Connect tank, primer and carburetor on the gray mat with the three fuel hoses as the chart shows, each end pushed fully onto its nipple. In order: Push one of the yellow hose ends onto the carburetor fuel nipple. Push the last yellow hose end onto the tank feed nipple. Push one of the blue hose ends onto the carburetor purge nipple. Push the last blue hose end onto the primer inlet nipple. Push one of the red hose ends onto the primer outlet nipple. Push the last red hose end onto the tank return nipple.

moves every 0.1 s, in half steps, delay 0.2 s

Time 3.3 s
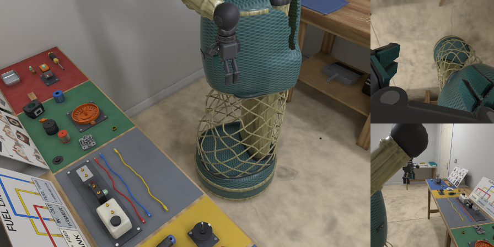C546 R526684492500600500475500597112e451607584

hold
B500500503
B500500512
B500500525
R502500499 B500500538
R503500498 B500500548
B500500557
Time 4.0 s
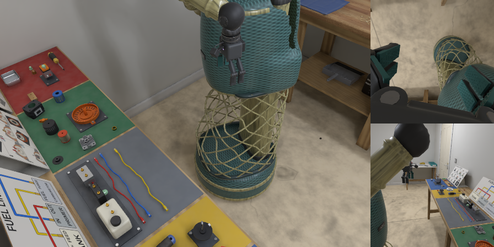C546 R531684491500600500470501595112e451607580

B500500565
B500500571
B500500574
B500500576
B500500576
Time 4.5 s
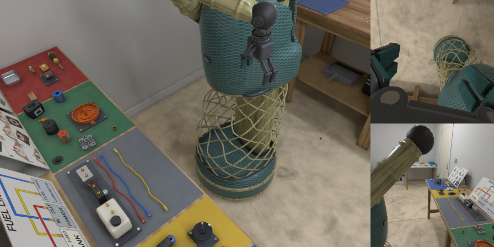C546 R558684488500600500448500585112e458607557

B500500574
B500500569
B500500562
B500500553
B500500543
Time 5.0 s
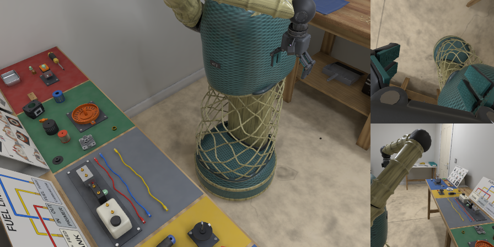C546 R588684492500600500427500568112e474607531

B500500533
B500500521
R498500500
hold
hold
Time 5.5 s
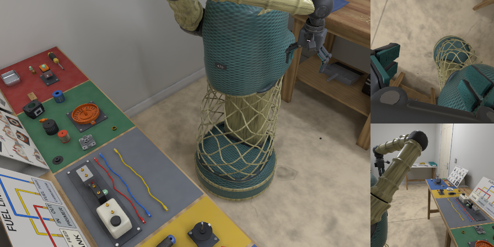C546 R602684497500600500418500558112e485607519

hold
hold
hold
R500492500e500492500
R500478500e500478500
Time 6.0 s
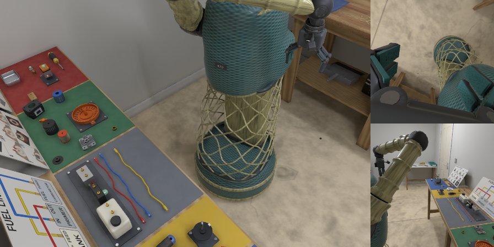C546 R601684497500600500419500558112e485607520

R500462500e500464500
R500452500e500458502
R500450500e500458502
R500458502e500460500
R500460502e500460500
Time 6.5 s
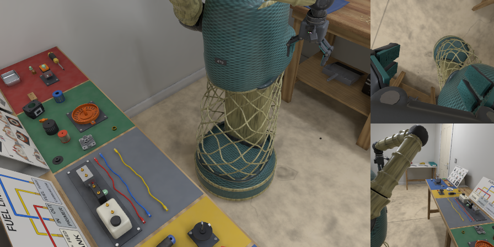C546 R601675497500600500419500558112e484600520

R500460500e500460500
R500460500e500460500
R500462500e500460500
R500462500e500460500
R500464500e500460498
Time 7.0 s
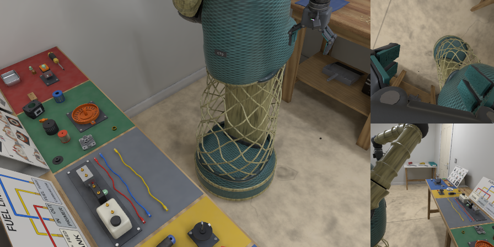C546 R601663497500600500419500558112e484589520

R500472500e502462496
R500486500e502478498
hold
R500498500
R500496500
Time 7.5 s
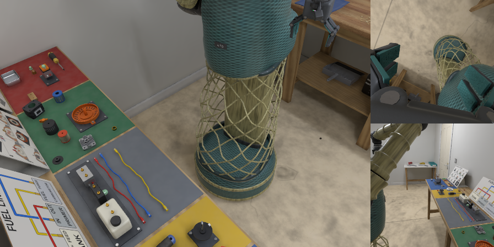C546 R601657497500600500419500558112e485579519

hold
hold
E489501
E463504
E429509
E399512
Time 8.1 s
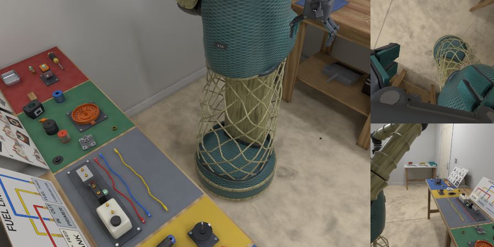C546 R601657497500600500419500558112e485580520

E380515
E376515
E390513
E419510
hold
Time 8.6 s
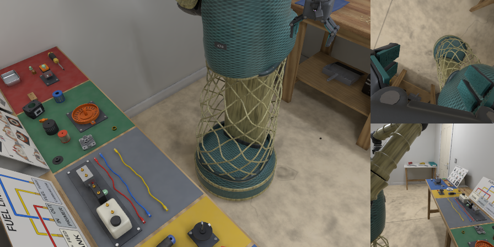C546 R601656497500600500419500558112e485580520

hold
hold
hold
hold
hold
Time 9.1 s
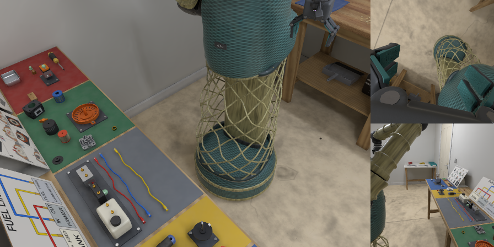C546 R601656497500600500419500558112e485580520

hold
R500500500
R499502496
R495508486496500498500
R487518474492500500500
R481524464489500499500e491494505
R476530452486498499500e488492508
R469536442483498499500e484494509
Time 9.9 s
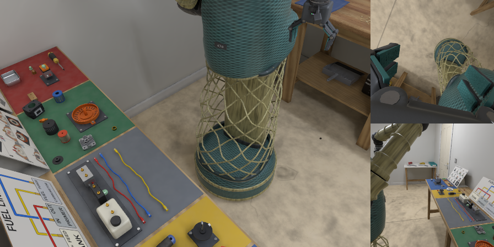C546 R599659493501600496419503558112e484580519

R461542433480498499500e480494510
R450544424476496500500e475492512
R442546421473492500500e472492514
R432550419473490500500e469492517
R422550417472486501500e467492517
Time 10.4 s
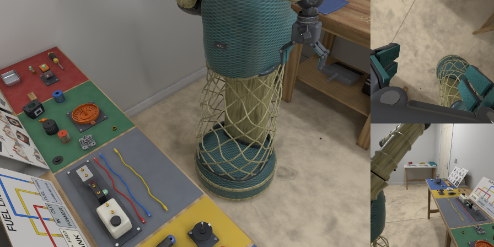C546 R589670475502598478417514554112e479579521

R415550418471484504500e465490518
R406552423473480506500e465490521
R400552431473476506500e462490524
R394552442474474507500e459490526
R389556455478472509500e459492526
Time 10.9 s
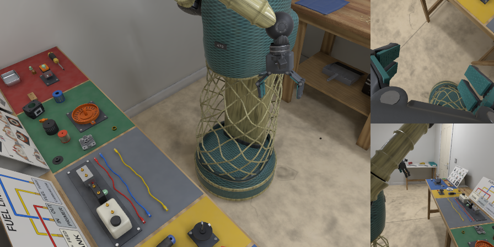C546 R566685453505589455409523535112e469577526

R387558467482468510500e459492526
R388556477485466511500e462492526
R392554482488466508500e468494524
R393550480490468507500e472496520
R395546479493468507500e481496515
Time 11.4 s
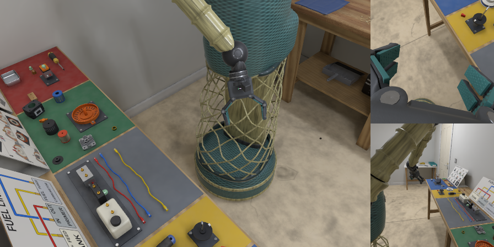C546 R536700442514581442402519503112e458576532

R394542475495470510500e488496511
R391538475498472510500e497498506
R386534479501472510500e503496503
R379532488506474513500
R373530499509476516500
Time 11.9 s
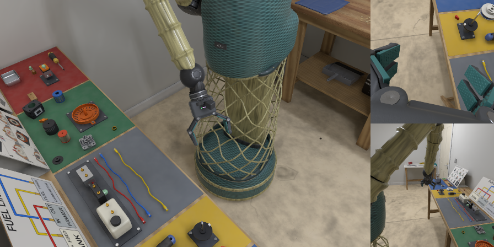C546 R506712436525579444404511473112e452576536

R369528510513476518500
R364526523517478519500e513494499
R365520533520480519500e507496502
R365514541522484521500e508496500
R367508547523486520500e513494499
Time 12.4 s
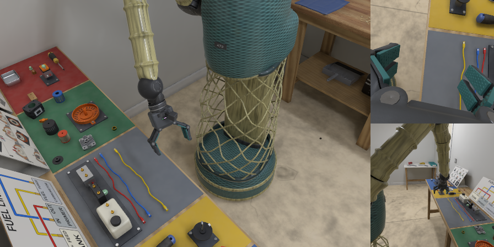C546 R470720439524589460413502451112e452575536

R376504550523488520500e513494496
R383500552523490520500e513496496
R393494551523492520500e513496496
R407490549523494517500e511498498
R420488543519496515500e510498496
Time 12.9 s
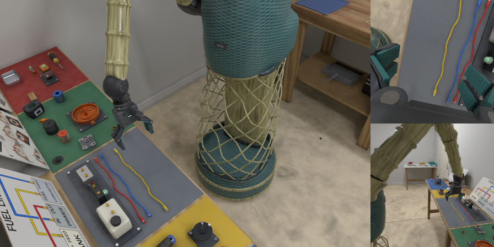C546 R434722453512598483419499441112e452574537

R434490538516498512500e512498495
R450490529512498511500e509498495
R466492520510498508500
R482494510507500505500
R493498504
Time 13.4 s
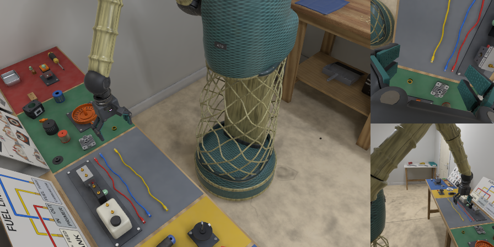C546 R415719464502600498421500438112e453574537

hold
hold
hold
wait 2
R503498497
hold
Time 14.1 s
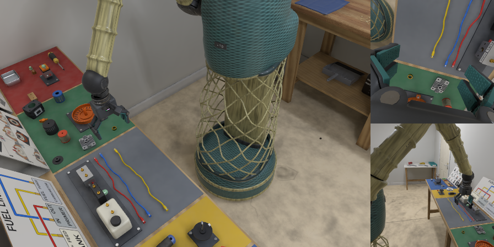C546 R413718465500600500421500438112e454574537

hold
hold
R501516501500500500460
R501536501500500500460
R500556500500500500460
R499568499499500501460
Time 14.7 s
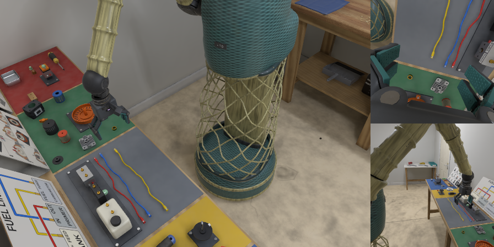C546 R414719464500600500421500438112e454574536

R501574501499500501460
R503572500499500501462
R503556500
R500538500
R500518500
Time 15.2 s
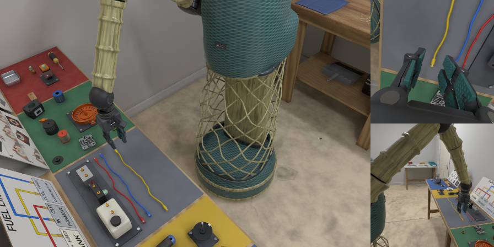C546 R414738464500600500421500438024e449584528

hold
hold
hold
hold
R496510498
R492520500500500497500
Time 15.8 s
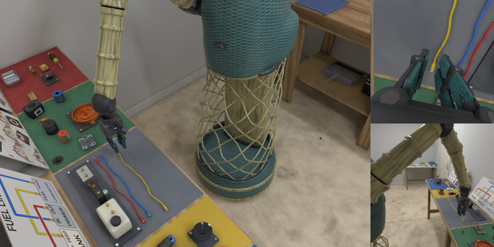C546 R414743464499600500421499438022e448588526

R489532499
R489538499500502500500
R493534498500502500500
R500524497
R500518500
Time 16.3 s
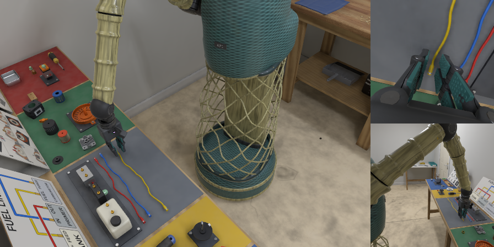C546 R411749464500600500421500439022e444593524

R501510501
R501504501
hold
R500500500
hold
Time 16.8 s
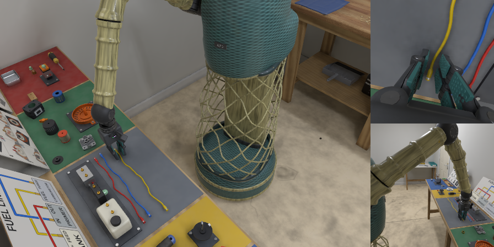C546 R411754464501600500421500439022e442596522

hold
hold
R501500499500500500478
hold
hold
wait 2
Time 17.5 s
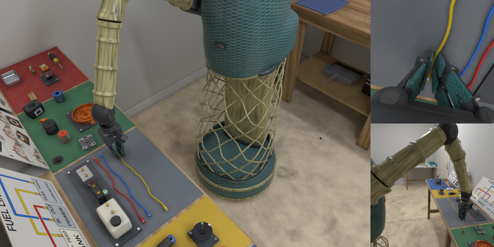C546 R411754464501600500421500439009e442596522

hold
R501490501
R501472501
R501456501490500507500
R504446502472500520500
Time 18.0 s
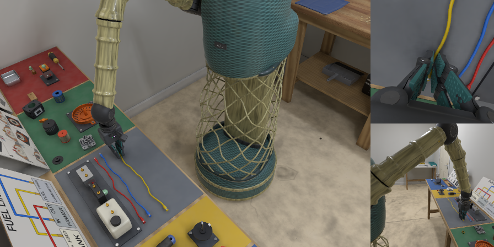C546 R411753464501600500421500439008e443596523

R508446503459502526500
R511452503453502529500
R510462502453502532500
R510470499455504530500e555476496
R511472498453506529500e540492488
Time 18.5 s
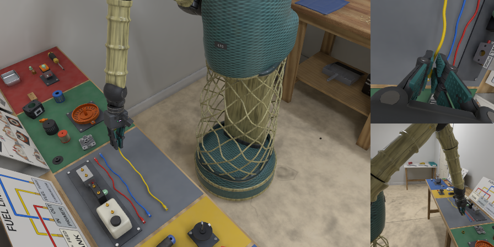C546 R413739464480593469424465445008e452581530

R510474499452508527500e532508479
R507478499449512522500e514520474
R506482497450516513500e491530475
R504484496449520506500e468536480
R503484497448520502500e451544485
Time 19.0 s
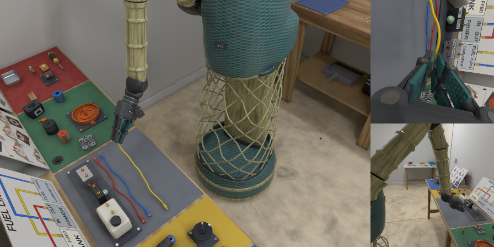C546 R415732464457564436433430476008e462579526

R503486500445520499500e440552484
R503488500446518497500e437560484
R504492499445514496500
R504494502444512494500
R503494503444510491500
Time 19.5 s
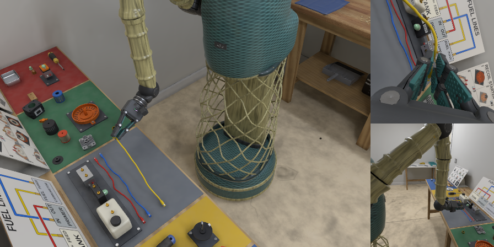C546 R416728464444528422433430523008e450590522

R503496503447508483500
R503496500452506473500
R500496500459504464500
R493496493462500458500
R484496479464498457500
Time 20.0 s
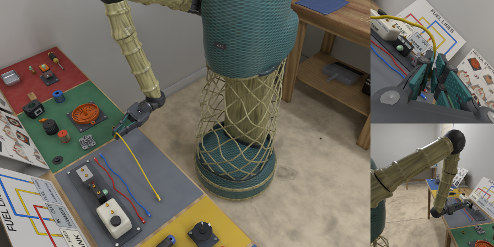C546 R417726465438500421427461557008e432607522

R470498457473498465500
R455500430484500479500
R448500412493500490500e484516506
R444502408e493514498
R442504412e499514493
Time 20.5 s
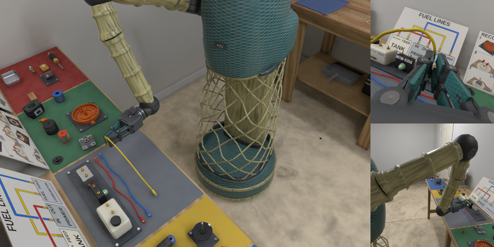C546 R409725454438499422422499562008e417613531

R439504415
R446504425
R459504443
R476504468
R489502488
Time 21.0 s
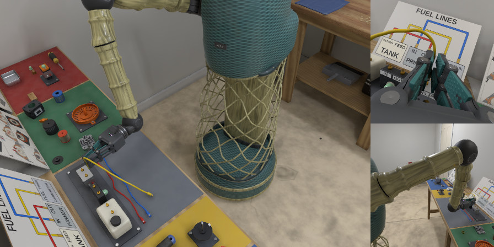C546 R394726431438500422422500562008e416618529

hold
hold
hold
R500502500
R499506501
R499510501
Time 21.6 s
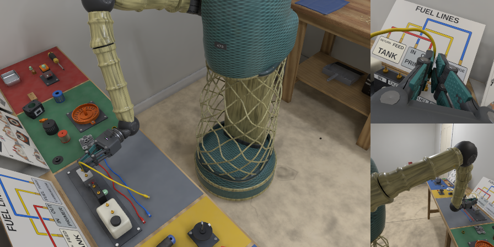C546 R391727429438500421421500562008e416620528

R497510500
R500510500
R500510500
R500510500
R500510500
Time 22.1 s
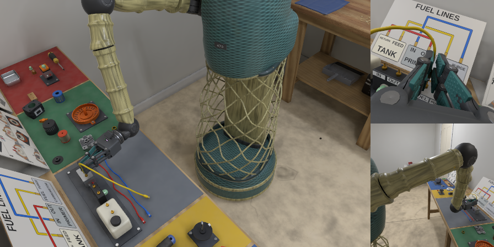C546 R391729429438500421421500562008e416622527

R501514499
R501516499
R501520499
R501524499
R501528499
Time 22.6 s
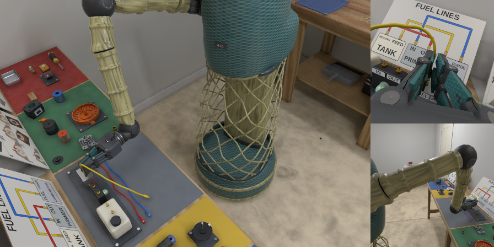C546 R391731429438499422422499562008e416624526

R500530497
R500534497504498496500
R500538497
R500542497
R497506497501500499500
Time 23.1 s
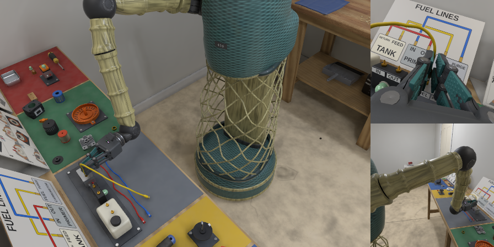C546 R391731429438496422422499562008e416626525

R499506496504500496500
hold
hold
hold
hold
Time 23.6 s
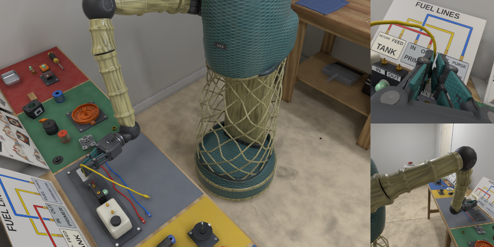C546 R391732429438498422422500562008e416625526

R503502497503498497500
R503498497
R503496497
hold
hold
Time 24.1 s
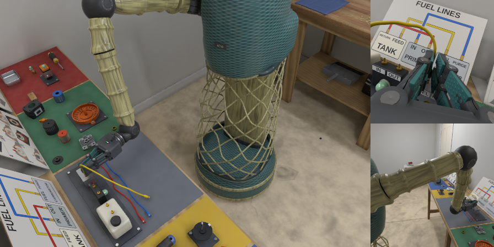C546 R391732429438499421421500562008e416624526

R503498500500500500500
hold
hold
hold
R501498501
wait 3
R503498500500500500514
hold
hold
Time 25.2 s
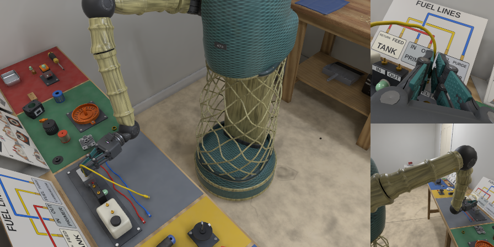C546 R391732429438500421421499562008e416624526

hold
R503502503
R518500516
R537498532
R564498541502502496500
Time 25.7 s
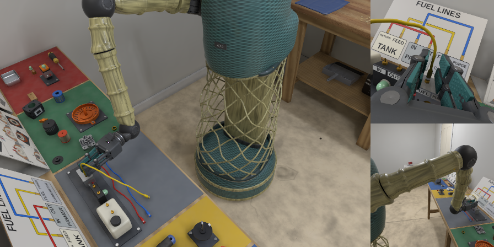C546 R391732429438500421421500562022e416624526

R584500542503506489500
R595500527511516476500
R594500509517524465500
R593502489519528458500e514476501
R589506476522528456500e514486495
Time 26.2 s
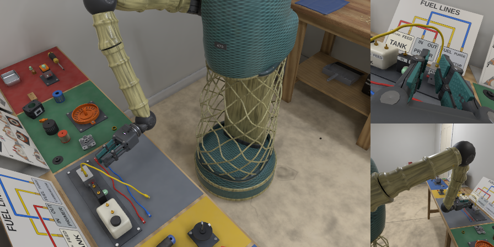C546 R409732439434509425425504566022e419619526

R584506465522528456500e518492490
R581506459519528456500
R577510452519528456500
R568510447521528454500
R555514445521528454500e502538479
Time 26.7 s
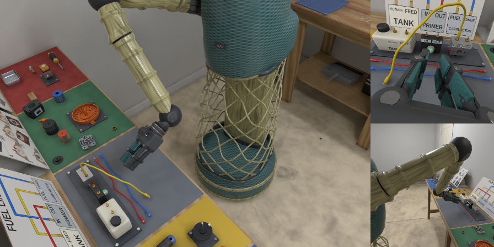C546 R433734432429549449450516585022e424615524

R544516444522528456500e497550479
R531518445521526457500e493564477
R520518447518524460500e494564478
R501520453511518471500
R488516463506508486500
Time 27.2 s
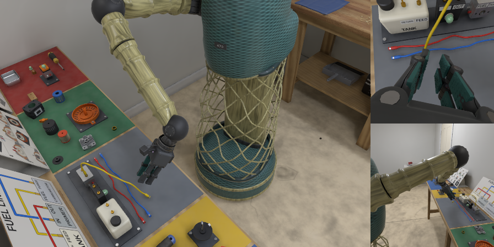C546 R447737417448583480481512597022e426627517

R491508481502502496500
R497502497
hold
R499500501
hold
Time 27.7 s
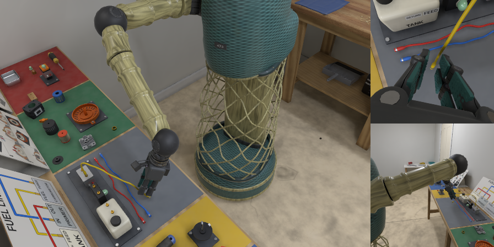C546 R447741409458590489491508599022e426635513

hold
R499500501
hold
hold
hold
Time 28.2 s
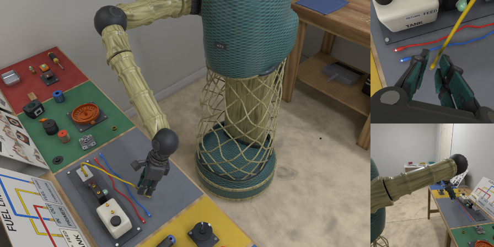C546 R446741409458590489491508599022e426635513

R494508503500504500500
R491518505499508499500
R487528506500512497500
R484532506500514497500
R487530504
R490524501500504500500
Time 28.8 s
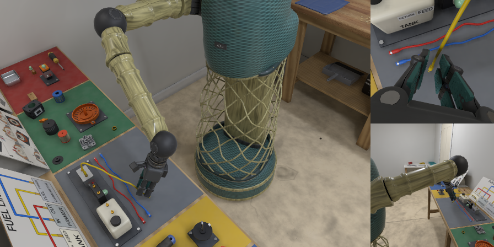C546 R444745410459591492498508600022e425639513

R493514498
R496508498
R500504500
hold
hold
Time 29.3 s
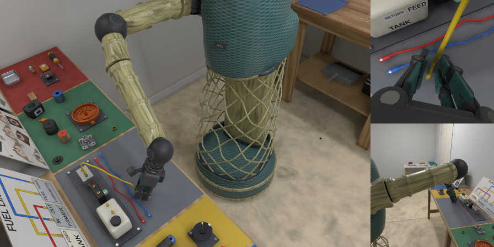C546 R441750410459591493501508600022e425642513

R500500500
R500500500500500500478
hold
hold
hold
R500496500
